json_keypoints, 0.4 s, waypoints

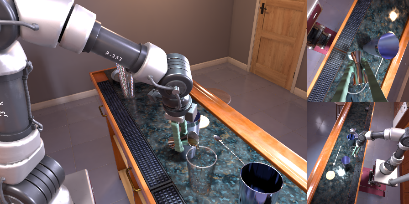R 448 -21 167, 19 24 -95, 75 59 29, 21. Camera 199 -488 627, 30 80 -52, 92 -39 -7
{"arm": {"points": [425.8, -48.9, 281.1, 432.6, -32.8, 160.6, 463.6, -8.3, 172.7]}}

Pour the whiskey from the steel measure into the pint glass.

{"arm": {"points": [433.8, -73.3, 276.6, 434.1, -29.6, 164.4, 448.6, -17.4, 171.0]}}
